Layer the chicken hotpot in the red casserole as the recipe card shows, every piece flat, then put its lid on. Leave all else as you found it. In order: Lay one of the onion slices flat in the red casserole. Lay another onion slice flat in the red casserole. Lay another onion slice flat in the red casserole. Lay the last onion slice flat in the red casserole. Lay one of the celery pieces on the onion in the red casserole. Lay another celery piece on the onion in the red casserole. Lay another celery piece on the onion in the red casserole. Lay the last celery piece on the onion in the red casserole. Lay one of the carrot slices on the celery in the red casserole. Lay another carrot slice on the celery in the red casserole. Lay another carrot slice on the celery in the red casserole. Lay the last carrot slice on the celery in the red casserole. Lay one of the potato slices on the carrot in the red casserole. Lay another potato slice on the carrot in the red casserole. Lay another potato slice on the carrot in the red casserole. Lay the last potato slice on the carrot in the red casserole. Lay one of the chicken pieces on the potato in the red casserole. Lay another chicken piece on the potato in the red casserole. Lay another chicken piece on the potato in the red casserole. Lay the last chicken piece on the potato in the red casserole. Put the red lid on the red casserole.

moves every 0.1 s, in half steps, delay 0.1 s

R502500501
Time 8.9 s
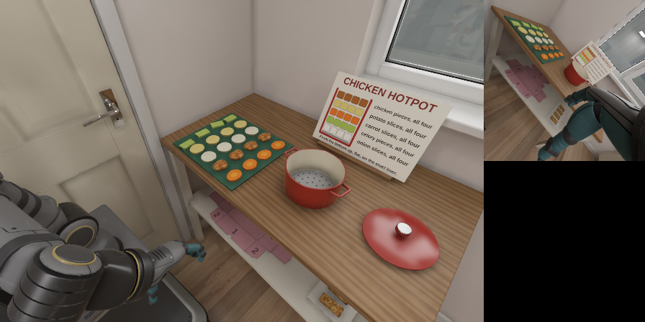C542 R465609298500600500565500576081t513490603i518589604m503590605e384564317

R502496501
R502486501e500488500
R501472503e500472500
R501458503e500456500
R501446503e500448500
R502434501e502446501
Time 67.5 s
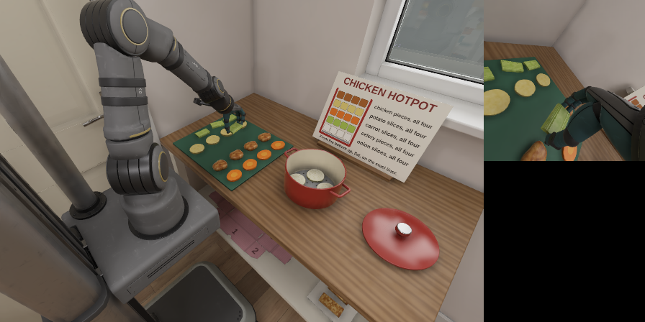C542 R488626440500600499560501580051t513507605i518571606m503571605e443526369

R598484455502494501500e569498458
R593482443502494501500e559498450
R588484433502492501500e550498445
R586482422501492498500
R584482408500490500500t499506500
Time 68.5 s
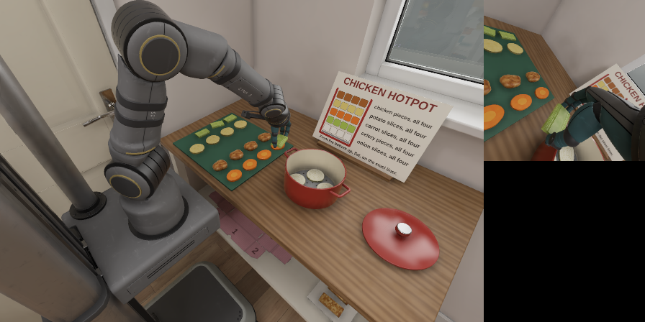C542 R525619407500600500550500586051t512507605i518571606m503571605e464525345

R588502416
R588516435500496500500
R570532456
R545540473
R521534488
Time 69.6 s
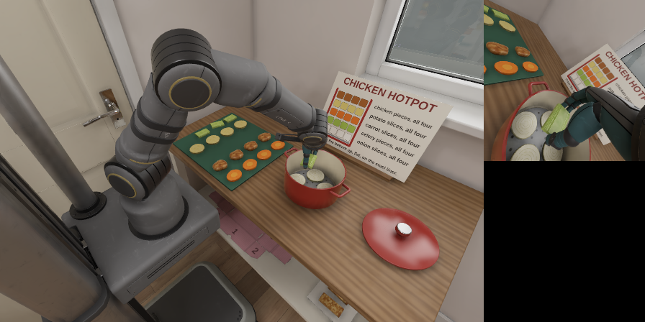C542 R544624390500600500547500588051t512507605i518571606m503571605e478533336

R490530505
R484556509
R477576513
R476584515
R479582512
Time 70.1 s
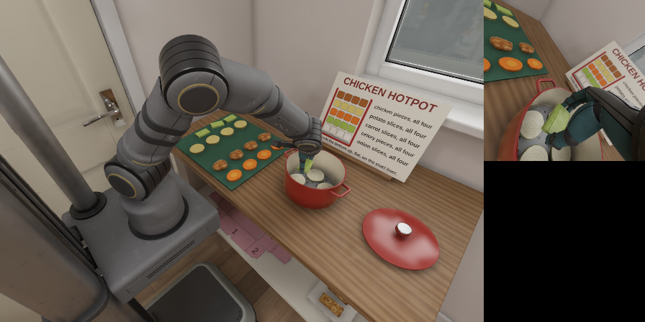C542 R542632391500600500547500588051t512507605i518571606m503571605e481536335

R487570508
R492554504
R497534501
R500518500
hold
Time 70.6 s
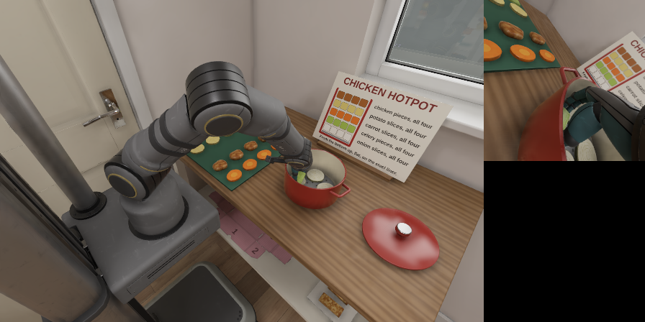C542 R539646393500600500547500588051t512507605i518571606m503571605e489543332

Rt501506500i501497500
hold
hold
Rt500503500i500498500m500498500
Rt499500500i499500500m500499500
Rt499499500i499501500m500501500
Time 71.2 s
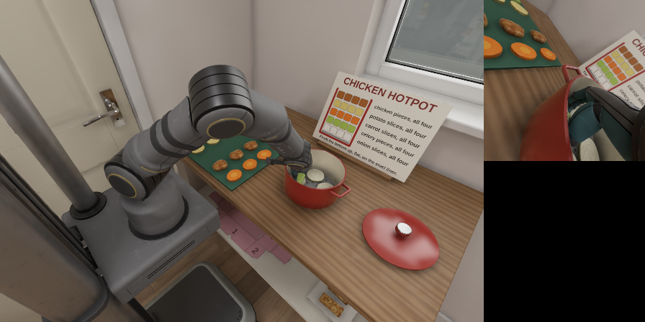C542 R539647393500600500547500588051t513507605i518571606m503571605e489544332

Rt500499500i500502500m500502500
Rt500498500i500503500m500503500
Rt500497500i500503500m500503500
hold
Ri500502500m500503500
R500490500
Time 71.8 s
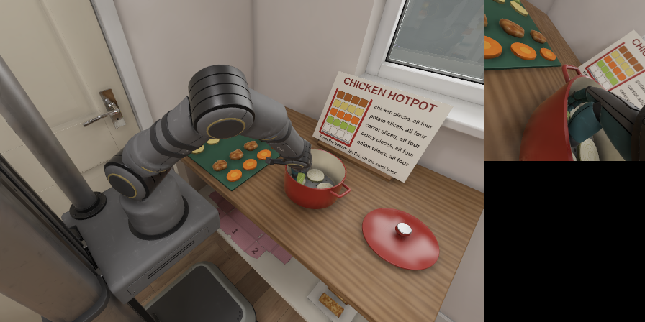C542 R539647393500600500547500588058t512504605i518575606m503574605e489544332

R502474501
R505446498t501499500
R515416493
R523394489i500501500
R527386488
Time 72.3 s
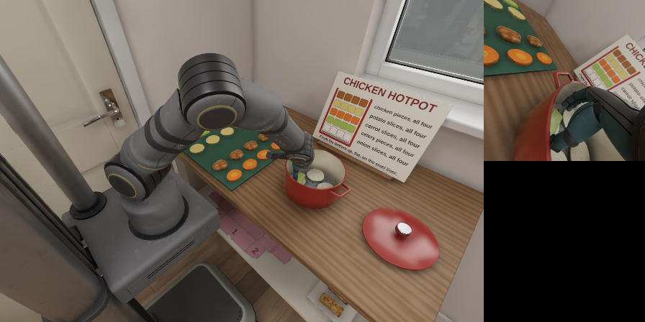C542 R540640393500600500547500588061t513502605i518576606m503576605e485539333

R519396500500502500500
R504416520
R481446549500504500500
R459474577500506500500
R445498600502508501500
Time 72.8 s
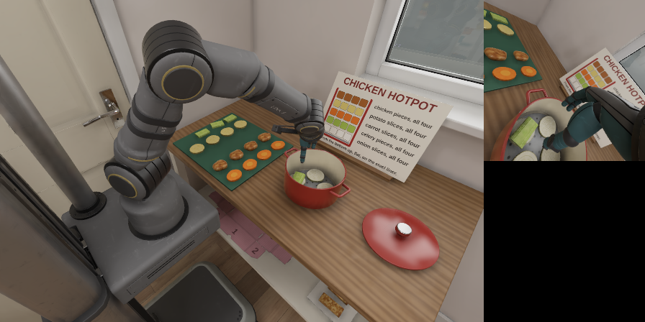C542 R542620394500600500548500587062t513502605i518576606m503577605e474530339

R440510615500508500500
R443516624500510500500
R444518627500510500500
R446518627502510501500
R444518627502508501500
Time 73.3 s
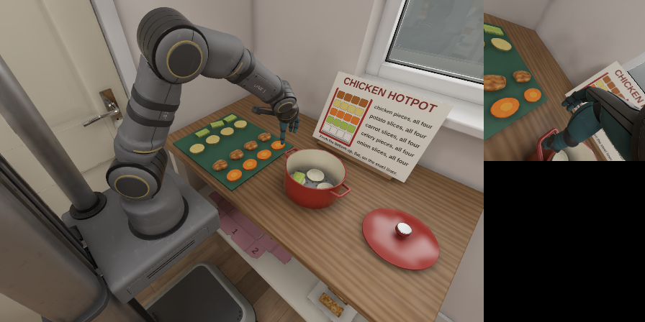C542 R530621418500600499554501584062t513502605i518576606m503577605e471529352

R440518627500510500500
R436518626501510498500
R429518622501510498500
R424518618501508498500
R419518614500508500500
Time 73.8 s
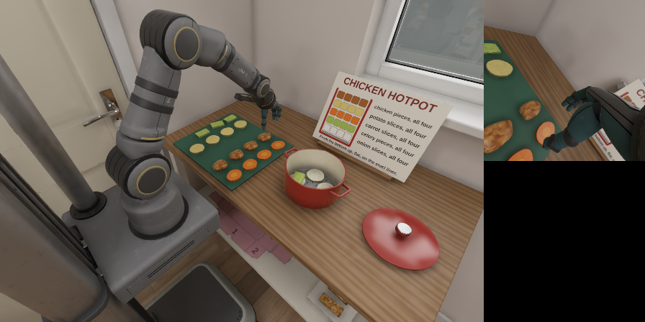C542 R517625445500600500560500580062t513502605i518576606m503577605e464532373

R414516610500508500500
R409516606500510500500
R406516603503510499500
R404518602503510499500
R406520601503508499500
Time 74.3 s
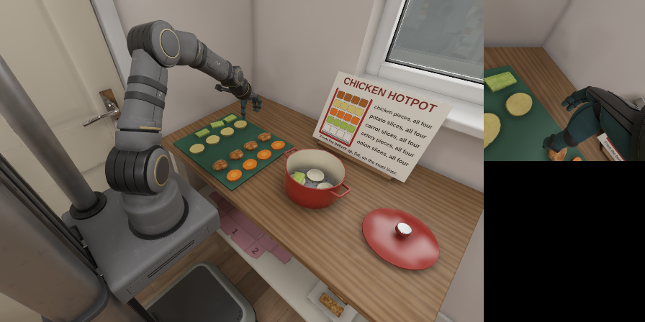C542 R499629468500600499566501575062t513502605i518577606m503577605e449541390

R413526599500508500500
R423534596
R439540585500504500500
R458544560
R478538535
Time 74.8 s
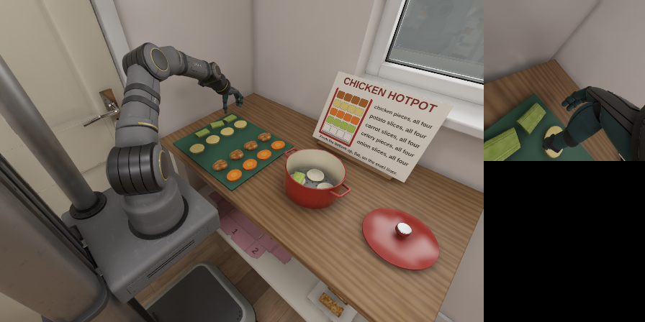C542 R481635490500600499570501572062t513502605i518577606m503577605e438557402

hold
hold
hold
R501500498
hold
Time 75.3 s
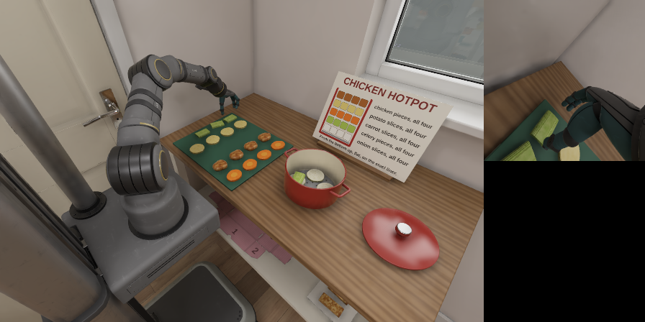C542 R478640494500600500570500572062t513502605i518577606m503577605e437563405

R503506499t500499500i500502500
R504520499500502500500t500504500i500499500m500498500
R507534498t500499500i500502500m500499500
R505544498500504500500t500503500i500499500m500498500
R503542499t500498499i500501499m500501500
R501534498t500501500i500501500m500501500
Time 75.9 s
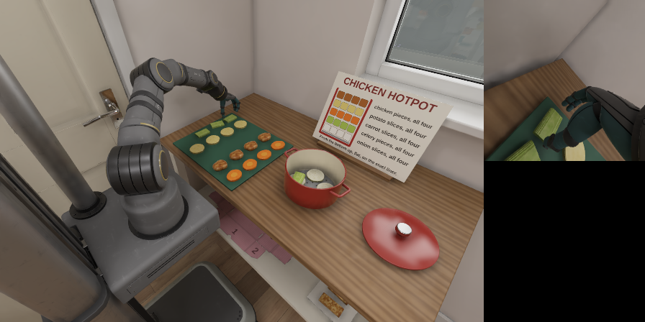C542 R479645494500600500571500571061t513503605i518578606m503575605e437566406

R501524498t500498500i500500499
Ri500499500
hold
hold
Rt500501500i500498500m500498500
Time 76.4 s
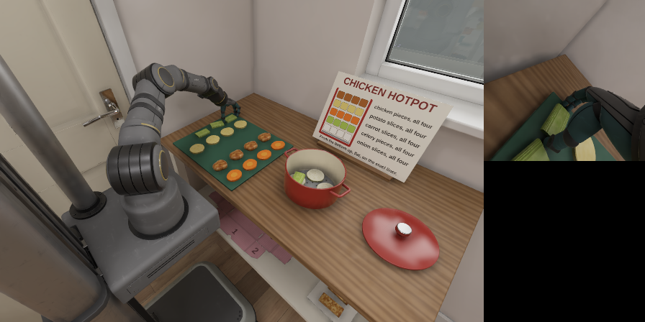C542 R479650494500600500571500570062t513502605i518577605m503576605e437569407

Rt500506500i500492500m500492500
Rt500510500i500489500m500489500
Rt500510500i500495500m500495500
Rt500499500i500501500m501500500
Rt500504500i500498500m500500499
Rt500505500i500496500m500498500
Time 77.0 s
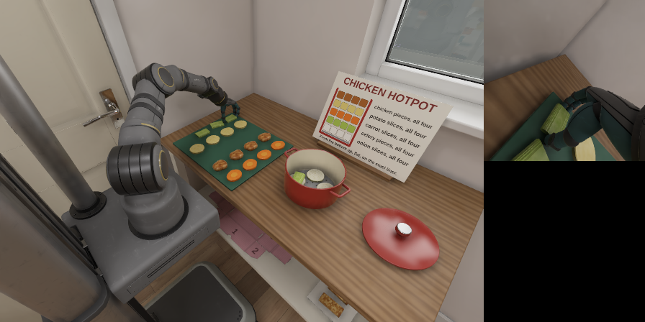C542 R479650494500600500571500570052t513506605i518571605m503571605e437569407

Rt500506500
Rt500506500i500495500m500497500
hold
hold
R502480501
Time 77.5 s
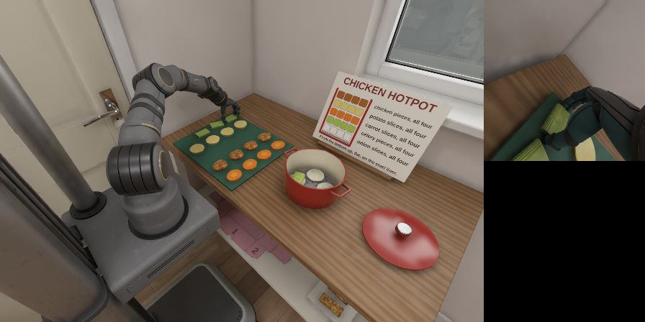C542 R479650494500600500571500570052t513506605i518570606m503570605e437569407

R503458497
R511430487
R520412471500498500500
R540414446500494500500
R559428421500490500500
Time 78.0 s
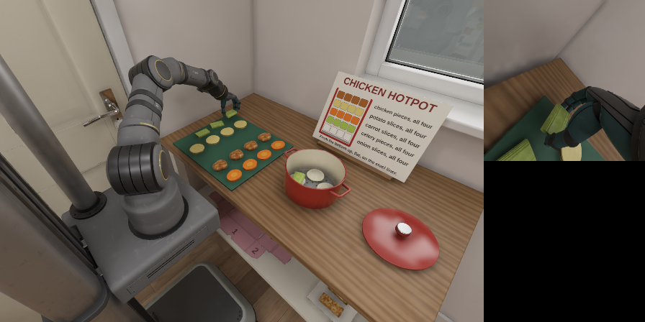C542 R480641492500600500571500570051t513506605i518569606m503570605e437562405

R577450404500488500500
R588466397500486500500
R594476397499486502500
R596480398499484502500
R596480398500484500500
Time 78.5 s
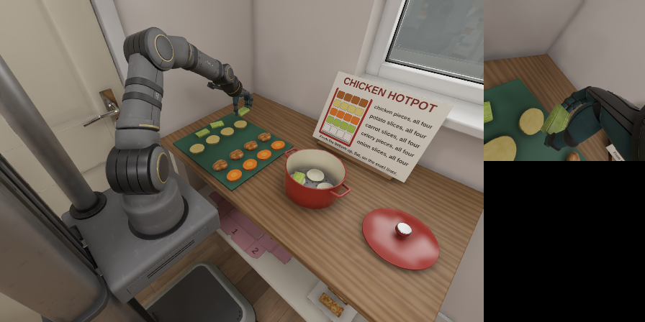C542 R496630473500600500565500576051t513506605i518569606m503570605e447543393

R597480396500484500500
R593480394500484500500t501507500
R592480392500484500500
R587480386498484499500
R584480383500484500500
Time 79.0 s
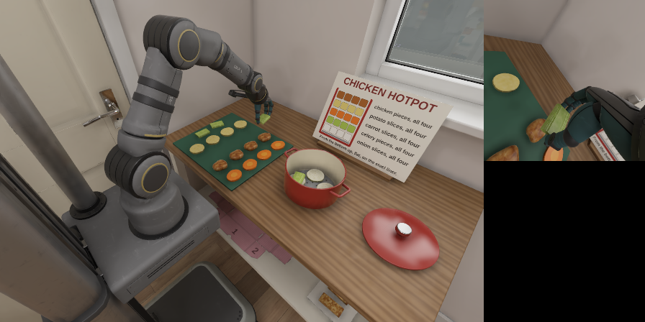C542 R515626451500600500555500583051t513506605i518569606m503570605e466534375

R579480381499484502500e549492405
R575480378499484502500
R570480376499484502500
R568480375500484500500
R567482373500484500500
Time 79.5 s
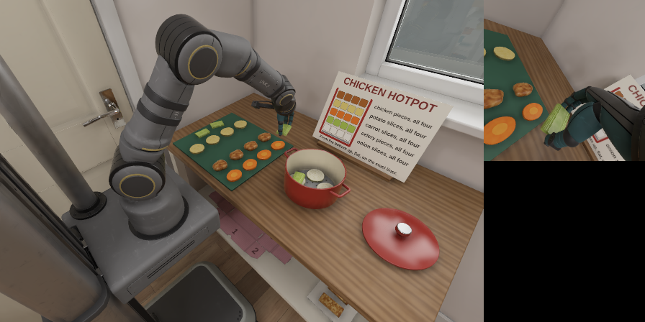C542 R532622426500600500545500589051t513506605i518569606m503570605e476532355

R565482372500486500500
R565484372500486500500
R565488376500486500500
R566502387
R561518400500492500500
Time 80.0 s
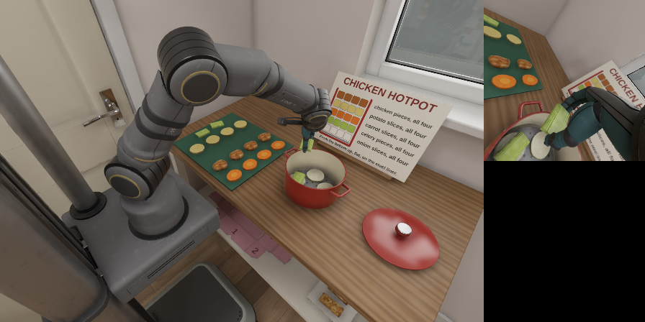C542 R545618399500600500534500594051t513506605i518569606m503570605e480534339

R547534429
R529540457
R512532483
hold
hold
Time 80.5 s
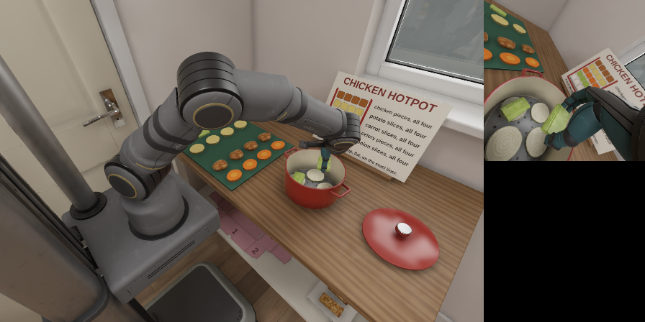C542 R555624385500600501531499595051t513506605i518569606m503570605e486540333

R500500500
hold
R502502501
R508522496
R515546493
R523570489
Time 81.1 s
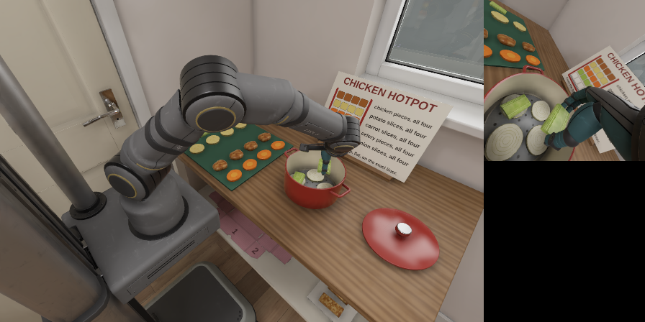C542 R555626384500600500531500595051t513506605i518569606m503570605e486541333

R525584488
R523584489
R515576493
R508560494
R503544497
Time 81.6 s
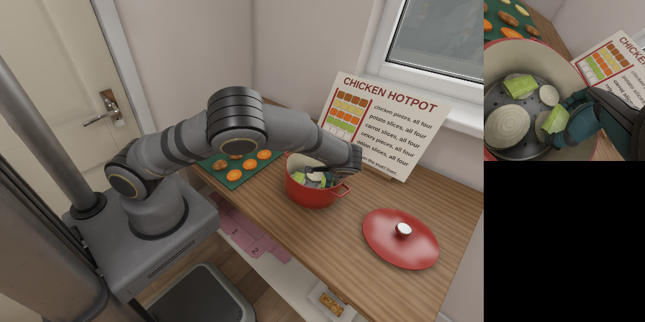C542 R560643382500600501531500595051t513506605i518569606m503570605e494551331

hold
R500510500
hold
hold
hold
hold
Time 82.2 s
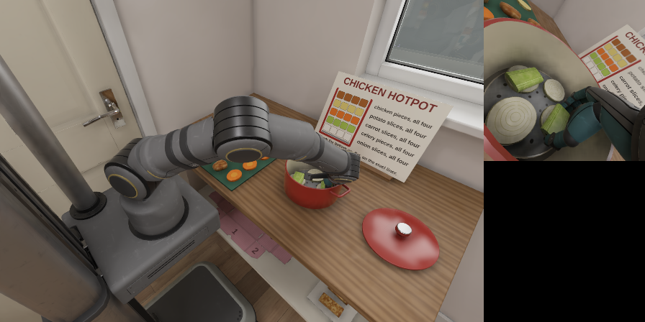C542 R560647382500600500531500595051t513506605i518569606m503570605e497555330

hold
hold
R499498502
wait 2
Rt500503500i500498500m500499500
Rt500499500i500499500m500499500
Ri500501500m500501500
Rt500498500i500502500m500502500
Rt500498500i500503500m500503500
Rt500497500i500503500m500504500
Rt500498500i500503500
Rt500499500i500503500m500503500
R500490500i500503500m500502500
R499472502
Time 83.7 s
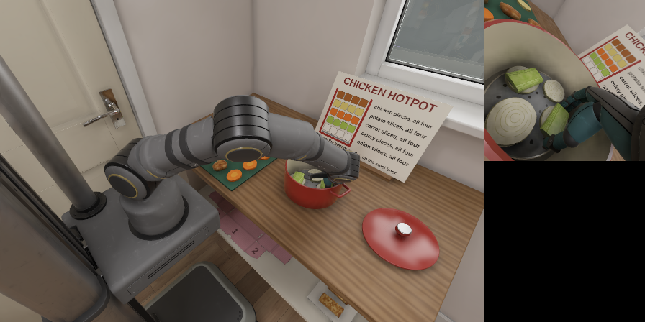C542 R560647382500600500531500595060t513502605i518574606m503575605e496555330

R494442504
R484412509
R474390514
R466382520500502500500
R456394531500504500500
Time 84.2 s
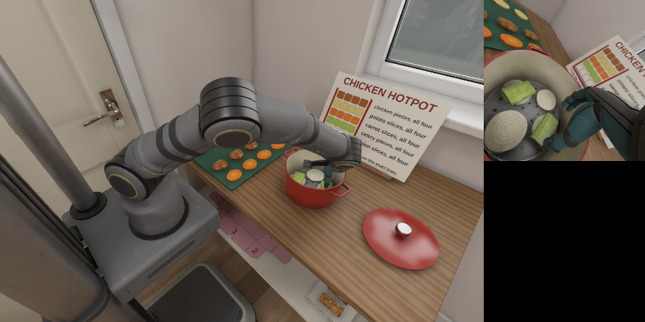C542 R558634383500600500531500595061t513502605i518576606m503576605e491546331

R444420546499506502500
R438452572499508502500
R434480594499512502500
R434500613500514500500
R435510622500516500500
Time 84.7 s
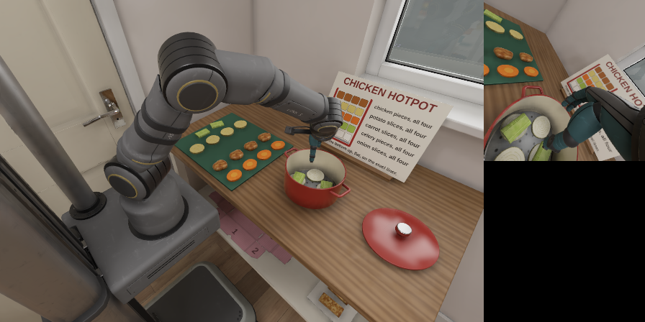C542 R546619394500600500536500593061t513502605i518576606m503576605e479534338

R437514624500516500500
R437516624500516500500
R433516623500516500500
R426516618500516500500
R418516611500516500500
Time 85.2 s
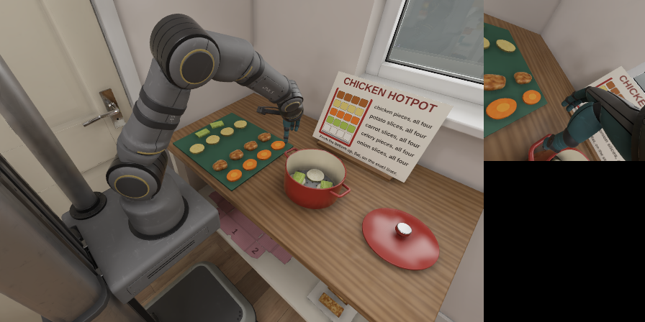C542 R532621421500600500547501588061t513502605i518576606m503576605e475531352

R408516604500516500500
R398518596500516500500
R387518584502516501500
R378516573503516499500
R372516560501516498500
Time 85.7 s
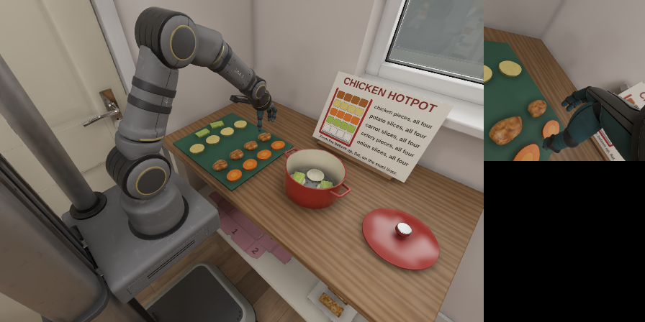C542 R512626442499600499557501582061t513502605i518576606m503576605e462530370

R367514550500516500500
R366514541500516500500
R364514534500516500500
R364514532501516498500
R364514534501516498500
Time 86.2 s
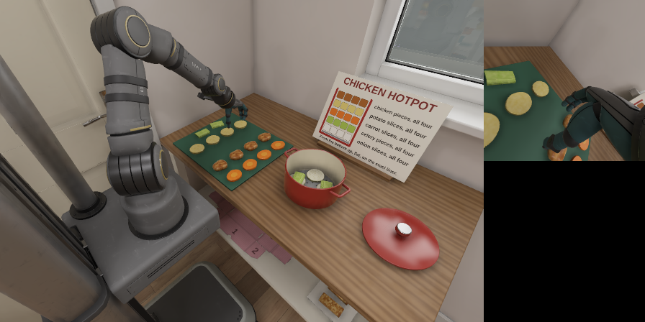C542 R485629453499600500567501574061t513502605i518576606m503576605e436532381

R369516538501514498500
R377522545500510500500
R393530554500508500500
R417538552
R444544540
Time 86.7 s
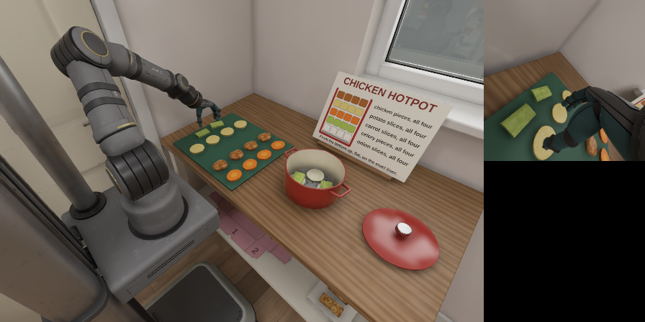C542 R457633462500600500574500567061t513502605i518576606m503576605e413542383

R469538521
R489522509
hold
R502500501
hold
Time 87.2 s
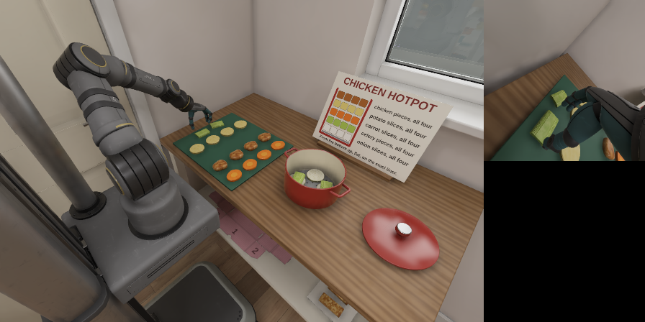C542 R450640467500600500575500567061t513502605i518576606m503576605e408549387

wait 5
R503514497500504500500t500499500i500502500m500502500
R505530498500508500500
R503544497500510500500
R503546499500510500500
R503538499
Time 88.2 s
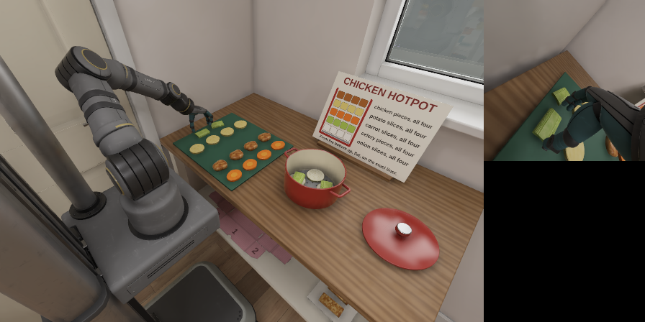C542 R450644467500600500577500564064t513501605i518578606m503577605e407552389

R503528499
R503516499
hold
hold
hold
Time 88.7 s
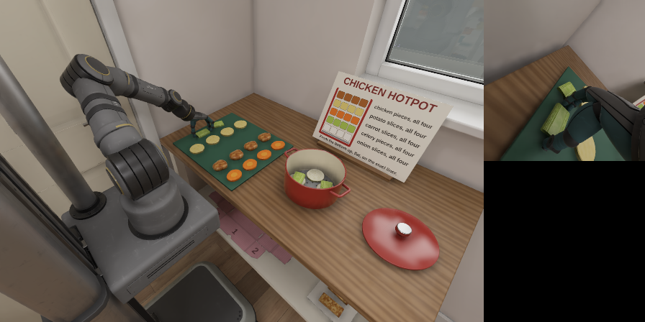C542 R450650467500600500579500562064t513501605i518578606m503578605e406557391

Rt500502500i500499500m500497500
Rt500507500i500493500m500492500
Rt500511500i500490500m500488500
Rt500511500i500490500m500493500
Rt500499500i500502500m500500499
Rt500504500i499501500m500500499
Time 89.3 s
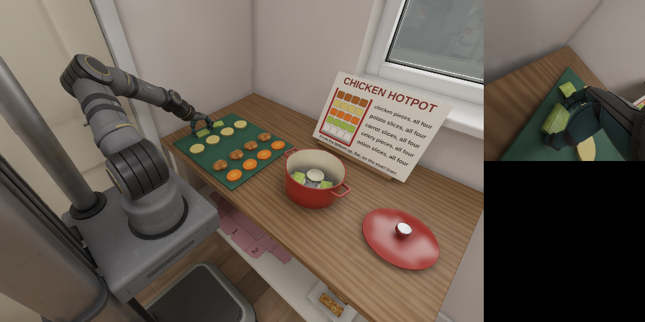C542 R450650467500600500579500562052t513506605i518571606m503571606e406557391

Rt500506500i499500500m500499500
Ri500497500
Rm500496500
Ri500496500
hold
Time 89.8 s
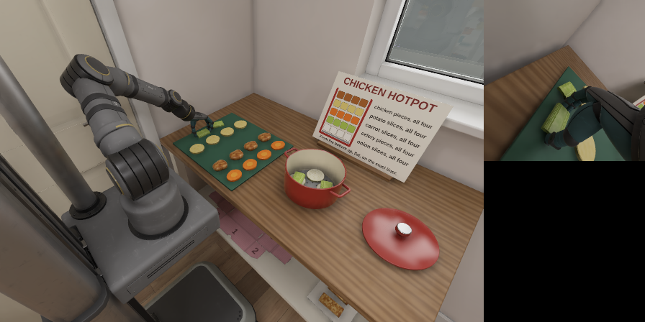C542 R450650467500600500579500562052t513507605i518572606m503572605e406557391

Rt500505500
R502496501t500506500
R502480501
R503460499
R512434489502502501500
R526416479500504500500
R550416458500510500500
